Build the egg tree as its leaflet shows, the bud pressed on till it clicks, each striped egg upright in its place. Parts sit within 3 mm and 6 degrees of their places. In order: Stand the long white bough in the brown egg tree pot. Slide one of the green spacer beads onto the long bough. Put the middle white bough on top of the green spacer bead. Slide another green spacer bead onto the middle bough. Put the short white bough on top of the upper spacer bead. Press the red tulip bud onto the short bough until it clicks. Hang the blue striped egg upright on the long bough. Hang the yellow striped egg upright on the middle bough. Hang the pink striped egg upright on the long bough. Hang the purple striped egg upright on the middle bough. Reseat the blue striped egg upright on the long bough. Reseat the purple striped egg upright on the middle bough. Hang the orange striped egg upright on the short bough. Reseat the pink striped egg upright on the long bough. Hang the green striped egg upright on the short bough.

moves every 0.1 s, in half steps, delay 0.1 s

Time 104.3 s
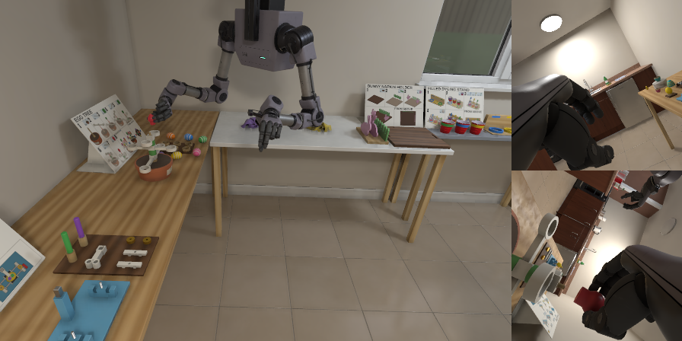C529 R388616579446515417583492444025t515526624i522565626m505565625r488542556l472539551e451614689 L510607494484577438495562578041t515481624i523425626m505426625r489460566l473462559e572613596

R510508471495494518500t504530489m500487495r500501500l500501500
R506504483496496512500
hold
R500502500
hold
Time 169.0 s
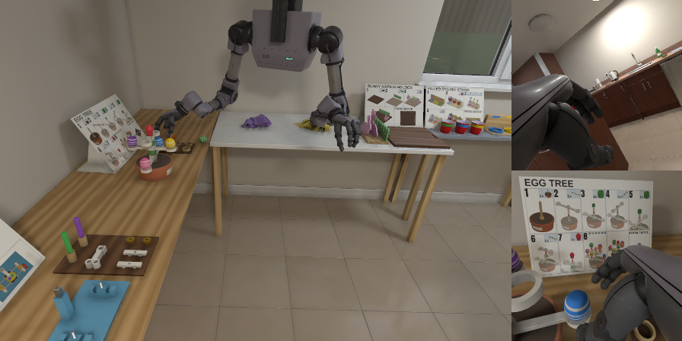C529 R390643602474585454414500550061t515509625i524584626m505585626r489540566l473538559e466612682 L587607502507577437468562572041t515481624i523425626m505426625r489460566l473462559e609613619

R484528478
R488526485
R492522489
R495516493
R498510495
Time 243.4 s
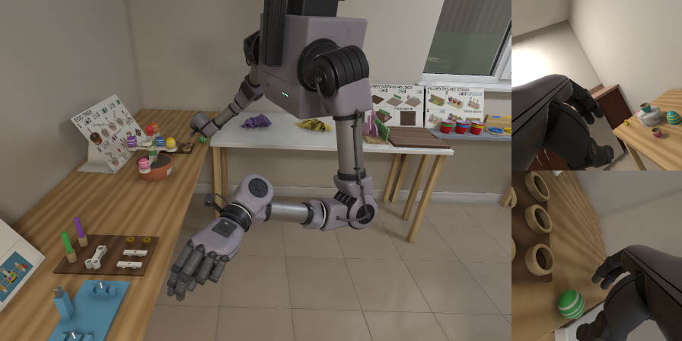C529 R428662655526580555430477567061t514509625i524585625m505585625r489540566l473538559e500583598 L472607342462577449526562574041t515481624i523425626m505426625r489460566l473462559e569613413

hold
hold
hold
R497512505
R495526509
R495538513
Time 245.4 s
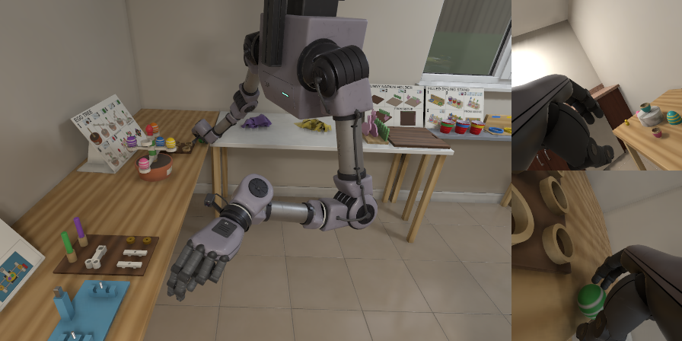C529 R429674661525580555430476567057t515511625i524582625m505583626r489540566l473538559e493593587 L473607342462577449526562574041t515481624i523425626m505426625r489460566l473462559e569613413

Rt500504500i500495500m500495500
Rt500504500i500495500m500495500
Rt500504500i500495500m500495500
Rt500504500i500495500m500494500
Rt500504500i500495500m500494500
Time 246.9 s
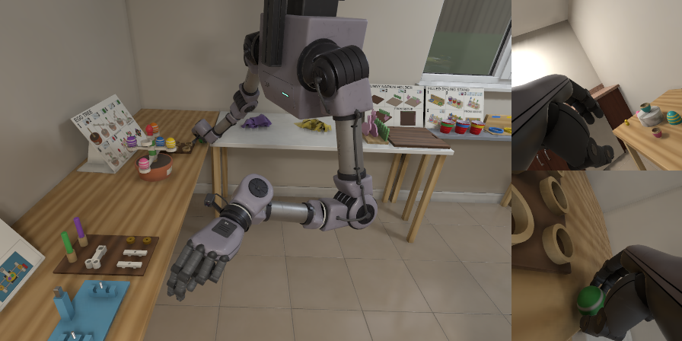C529 R429674661525580555430476567037t515520625i523572625m505572625r489540560l473538555e493593587 L473607342462577449526562574041t515481624i523425626m505426625r489460566l473462559e569613413

hold
R500492500r500501498l500501498
R500484500
R501468498501500503500r500501498l500501498
R503456490
R511446474499504506500
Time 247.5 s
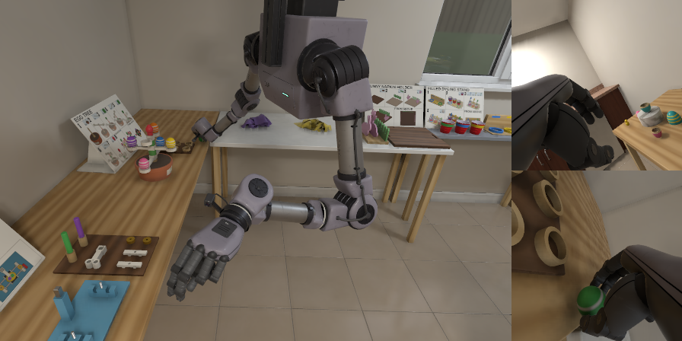C529 R429671661525580555430475567037t515520625i523572625m505572625r488542557l472539552e496591591 L472607342462577449526562574041t515481624i523425626m505426625r489460566l473462559e569613413

R521444459497508510500
R533448440496512516500
R542456425495514522500
R548460414495518527500
R547460412495520527500
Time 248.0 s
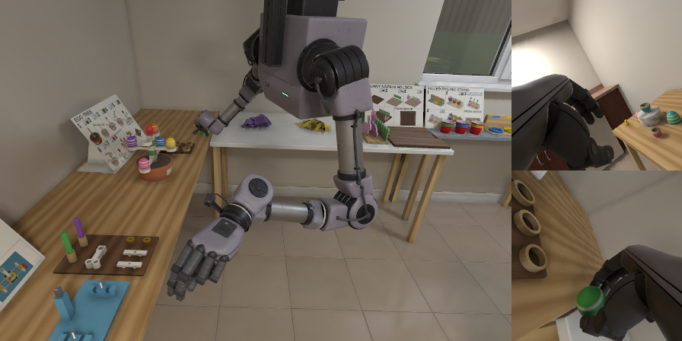C529 R435657648518583552438468572037t515520625i523572625m505572625r488542556l472540551e507574605 L472607342462577449526562574041t515481624i523425626m505426625r489460566l473462559e569613413

R542460409494520529500
R534460410494520529500
R529460412496520529500
R525462412495520531500
R517464412495522531500
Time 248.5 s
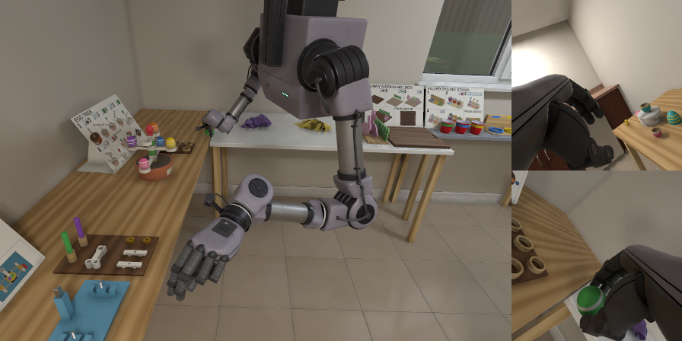C529 R445646624503588547461458582037t515520625i523572625m505572625r488542556l472540551e512565609 L472607342462577449526562574041t515481624i523425626m505426625r489460566l473462559e569613413

R509466415495522531500
R502466416495520531500
R499468419495520531500
R491470421494520533500
R483472424494520533500
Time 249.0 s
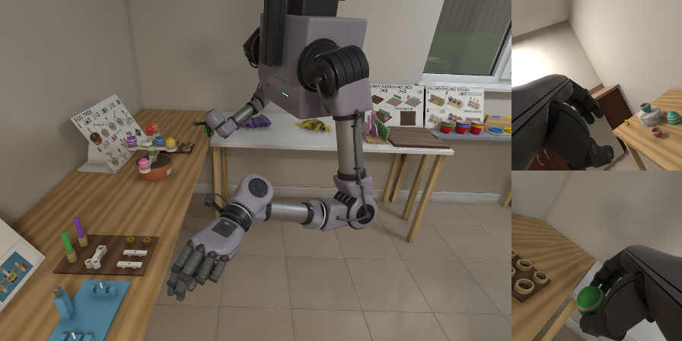C529 R447638604488589544487455588037t515520625i523572625m505572625r488542556l472540551e524582597 L473607342462577449526562574041t515481624i523425626m505426625r489460566l473462559e569613413

R475474425495520531500
R471474429495520531500
R465476431495518531500
R458478432497518532500
R450480434495520531500
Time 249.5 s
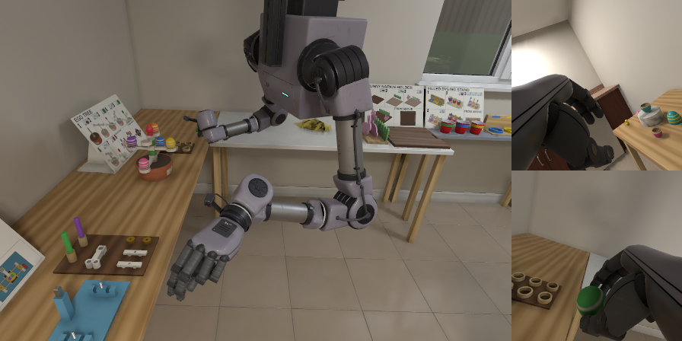C529 R440630582468584543519461590037t515520625i523572625m505572625r488542556l472540551e525604571 L473607342462577449526562574041t515481624i523425626m505426625r489460566l473462559e569613413

R442480437495520531500
R438482442495518531500
R433484442495518531500
R427486445495518531500
R419486448495520531500
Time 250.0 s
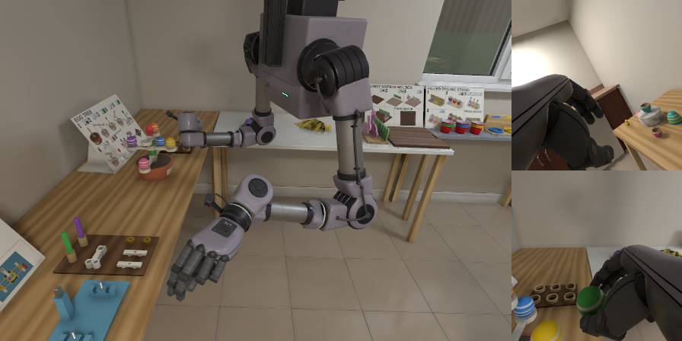C529 R424624566454575547544473586037t515520625i523572625m505572625r488542556l472540551e510615545 L473607342462577449526562574041t515481624i523425626m505426625r489460566l473462559e569613413

R414488449495520531500
R412488453496518529500
R413490458495516527500
R420492464496514525500
R438494473497510519500
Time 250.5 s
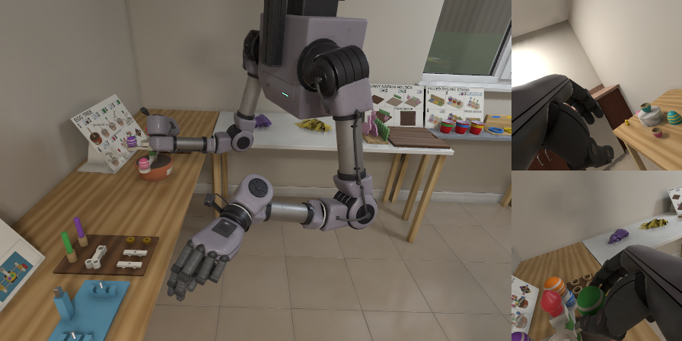C529 R401621553444562554564492577037t515520625i523572625m505572625r488542556l472540551e486614528 L473607342462577449526562574041t515481624i523425626m505426625r489460566l473462559e569613413

R458498481498506513500
R478498491498502508500
hold
hold
hold
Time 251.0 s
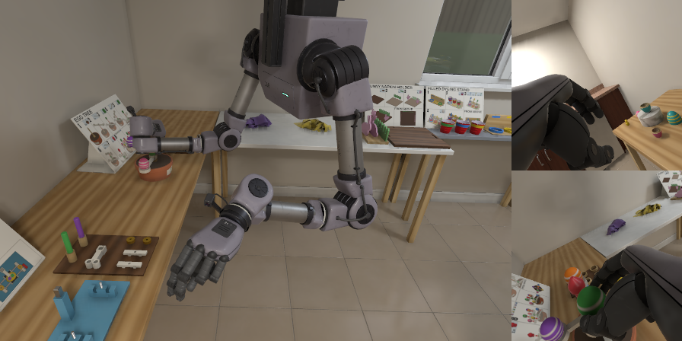C529 R391619549440557556569500573037t515520625i523572625m505572625r488542556l472540551e477611523 L472607342462577449526562574041t515481624i523425626m505426625r489460566l473462559e569613413

R496504504
R490508511499500497500
R488512514
R488516514
R490520511
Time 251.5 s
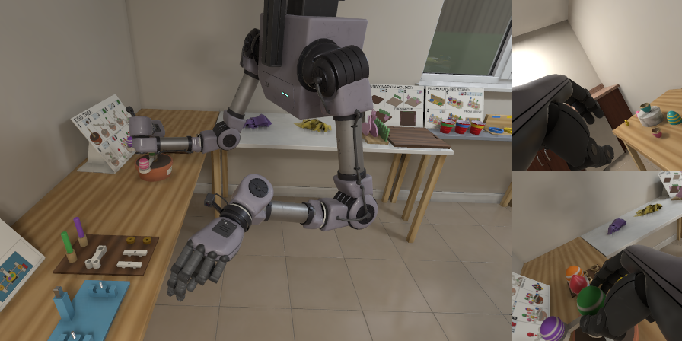C529 R389621551441558556568500573037t515520625i523572625m505572625r488542556l472540551e475611524 L472607342462577449526562574041t515481624i523425626m505426625r489460566l473462559e569613413

R493518505501500498500
R496514503t502515497r500501500l500501500
R499510502
hold
hold
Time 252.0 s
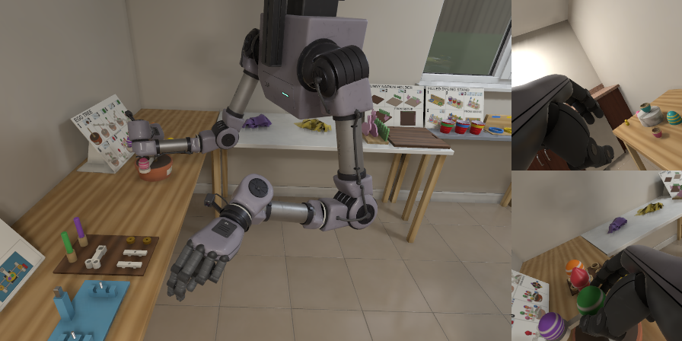C529 R388625552441558556568499573037t515520625i523572625m505572625r488543556l472540551e474610525 L473607342462577449526562574041t515481624i523425626m505426625r489460566l473462559e569613413

hold
R501502498
R501506498
R500506500
R500504500
R500502500
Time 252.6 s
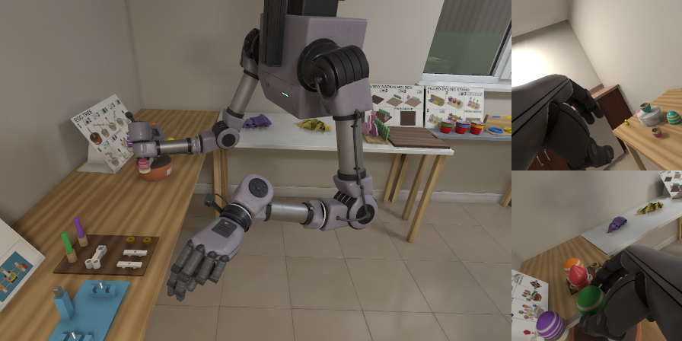C529 R388626552441558556568499573037t516520625i523572625m505572625r488543556l472541551e475610525 L473607342462577449526562574041t515481624i523425626m505426625r489460566l473462559e569613413

R500502500
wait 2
Rt501513497m500494498
R500502500t501510498i500495499m500495499
Rt501509498i500496499m500496499
Rt500506499i500497499m500497499
Rt500502500i500499500m500499500
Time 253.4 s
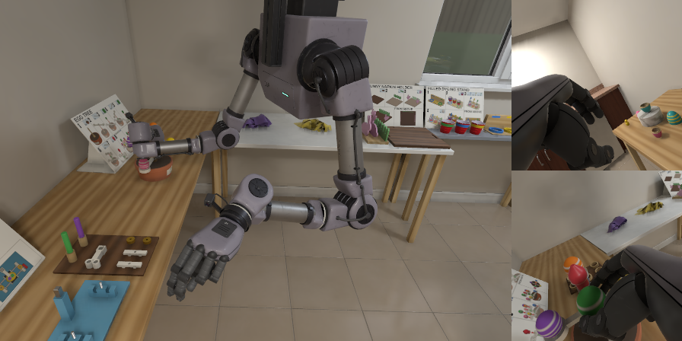C529 R388627552441558556568499573037t516519624i523572625m505572625r488543556l472541551e475610525 L473607342462577449526562574041t515481624i523425626m505426625r489460566l473462559e569613413

Rt500501500i500500501m500501500
Rt500499500i500501500
Ri500501500m500501500
Rt500499500i500501500m500501500
Rt500497500i500503500m500503500
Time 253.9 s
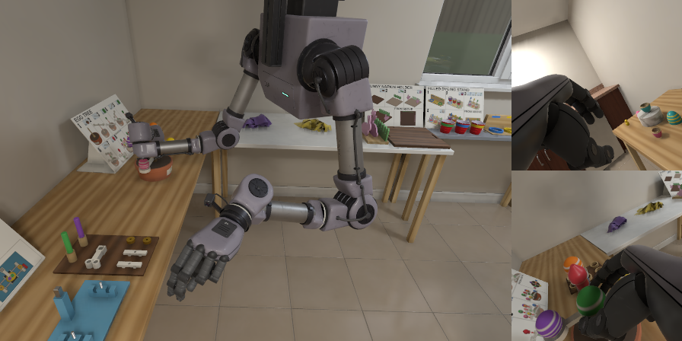C529 R388627552441558556568499573041t516517624i523573626m505574626r488543556l472541551e475610525 L473607342462577449526562574041t515481624i523425626m505426625r489460566l473462559e569613413

Rt500494500i501507500m500507500r500499503l500499502
Ri501508500m500507500r500498506l501498505
Rt499497500r500497507l501498506
Rr500498506l500498505
Rr500499504l500499503
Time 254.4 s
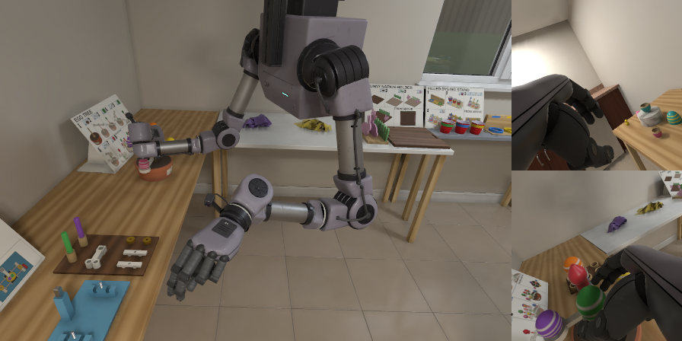C529 R388627552441558556568499573055t515512624i524582626m505581626r489540562l473538557e475610525 L473607342462577449526562574041t515481624i523425626m505426625r489460566l473462559e569613413

Rr500500503l500500502
hold
Rl500500501
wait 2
R504496497
R509490491
R518482482
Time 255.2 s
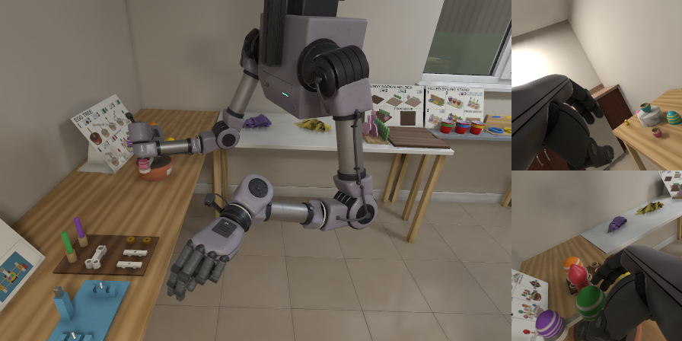C529 R388627552441558556568499573055t515512624i524582626m505581626r489540566l473538559e475610525 L473607342462577449526562574041t515481624i523425626m505426625r489460566l473462559e569613413

R526472475t500498500i500501500m500502500
R531464469t500495500i500505500m500506500
R533462465t500492500i501508500m500509500
R531468471t500490500i501510500m500510500
R522476480t500489500i501511500m500510500
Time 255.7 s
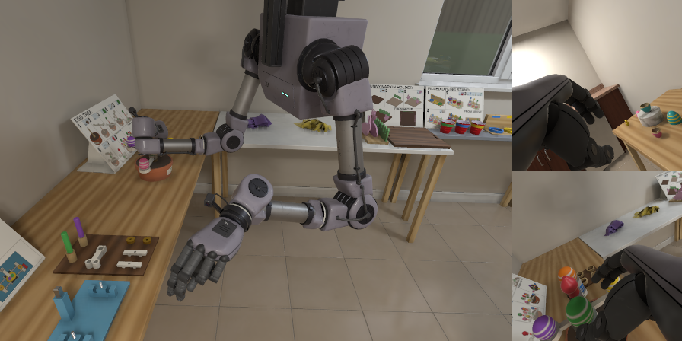C529 R395619545441558556568499573065t515507625i524587626m505587626r489540566l473538559e480612520 L473607342462577449526562574041t515481624i523425626m505426625r489460566l473462559e569613413

R512488490t500489500i501511500m500511500
Rt500489499m500511500
Rt500491498i501507498m500509499
hold
hold
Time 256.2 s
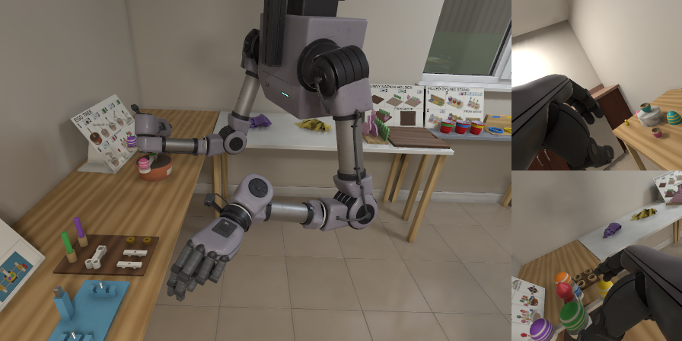C529 R398616542441558556568499573096t515490624i526602625m505604626r489540566l473538559e482612517 L473607342462577449526562574041t515481624i523425626m505426625r489460566l473462559e569613413

Ri500502500m500501500
hold
hold
hold
hold
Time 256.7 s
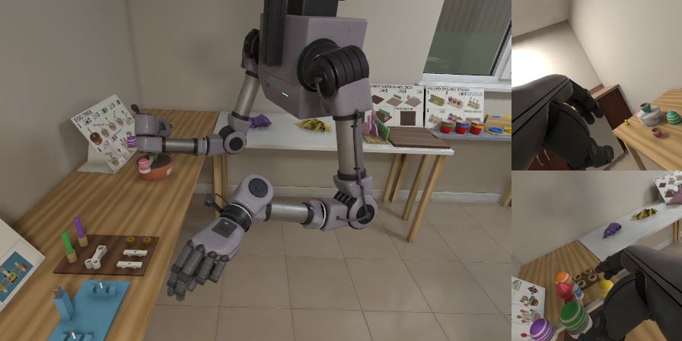C529 R398616542441558556568499573096t514487623i526606624m505607625r489540566l473538559e482612517 L473607342462577449526562574041t515481624i523425626m505426625r489460566l473462559e569613413

hold
hold
hold
hold
hold
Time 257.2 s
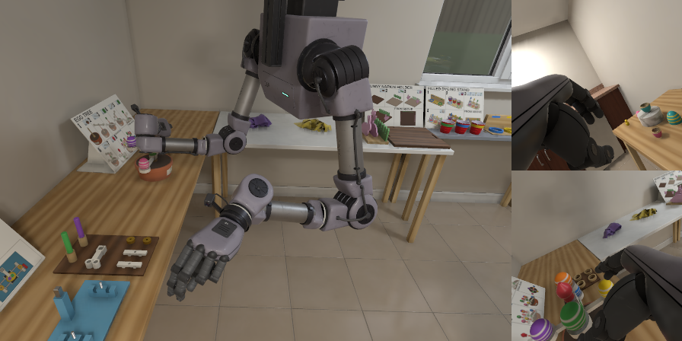C529 R398616542441558556568499573096t514487623i526606624m505607625r489540566l473538559e482612517 L473607342462577449526562574041t515481624i523425626m505426625r489460566l473462559e569613413

hold
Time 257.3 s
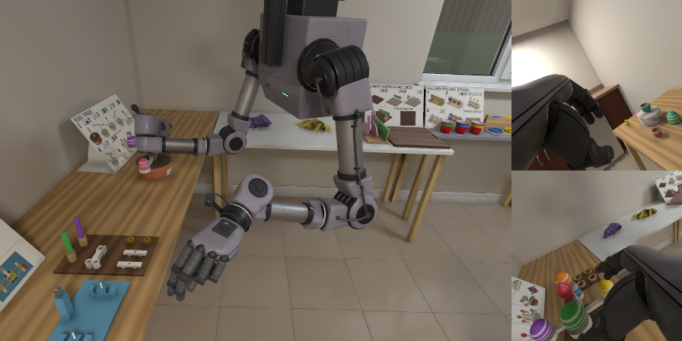C529 R398616542441558556568499573096t514487623i526606624m505607625r489540566l473538559e482612517 L473607342462577449526562574041t515481624i523425626m505426625r489460566l473462559e569613413

hold
hold
hold
hold
hold
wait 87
done
